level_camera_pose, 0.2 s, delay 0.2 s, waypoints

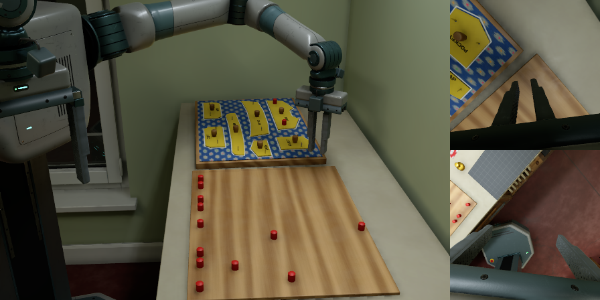R -270 346 626, 0 100 0, -79 0 -61, 128. L 246 598 1291, -1 100 1, 85 1 -53, 24. Base. Camera 677, -1 42 91, 100 2 0
R432586407500600500421500439128 L562650573499600501585501447024 B500500500

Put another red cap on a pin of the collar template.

L569650536500600500580500440024
